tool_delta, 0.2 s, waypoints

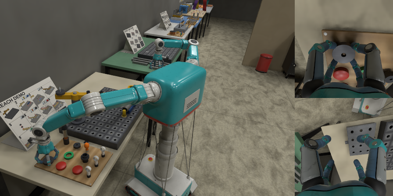R 131 688 1715, -1 100 0, -95 -1 -31, 80, tips 0 -47 123, 47 0 123, 0 47 123, -47 0 123. L -467 892 811, -2 100 0, -50 -1 87, 48, tips 0 31 123, 31 0 123, 0 -31 123, -30 0 123. Base. Camera 868, 4 50 86, 100 -7 0

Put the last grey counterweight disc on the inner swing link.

R500500500500500500499i501500500m500500500r500500500 L500500498500500500485t500485494i480500492m500519493r520500492
